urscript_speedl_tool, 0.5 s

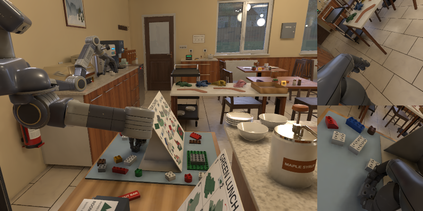R -135 519 989, -11 99 5, 44 0 90, 26, tips 15 27 124, 23 68 125, 7 68 125, -10 40 60, -21 40 54. L -338 191 1473, 0 100 0, -55 0 -83, 96, tips 15 12 123, 21 -106 124, 4 -106 125, -13 -107 122, -28 -104 102. Base. Camera 548, -1 29 96, 100 3 0

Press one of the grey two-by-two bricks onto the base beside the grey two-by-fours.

speedl(in_tool([0.001, -0.001, -0.018, 0.00, 0.00, 0.03]), a=5) # right
rq_move(226) # right
set_thumb([0.000, 0.000, 0.000]) # right
set_index([0.000, 0.000, 0.000]) # right
set_middle([0.000, 0.000, 0.000]) # right
set_ring([0.000, 0.003, -0.006]) # right
set_little([-0.001, 0.003, -0.006]) # right
speedl(in_tool([0.000, 0.000, 0.000, 0.00, 0.00, 0.00]), a=5) # left
rq_move(0) # left
set_thumb([0.000, 0.000, 0.000]) # left
set_index([0.000, 0.000, 0.000]) # left
set_middle([0.000, 0.000, 0.000]) # left
set_ring([0.000, 0.000, 0.000]) # left
set_little([0.000, 0.000, 0.000]) # left
set_base([0.000, 0.000, 0.000])
